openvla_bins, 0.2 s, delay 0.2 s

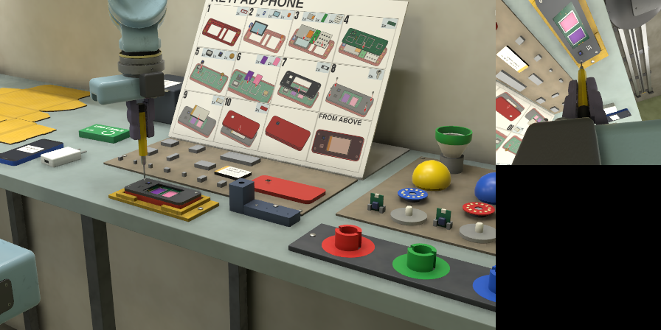R -158 -55 1121, 1 94 33, -83 19 -52, 12. Base. Camera 421, -2 -94 -34

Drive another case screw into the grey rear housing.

128 128 126 130 208 156 0 128 128 128
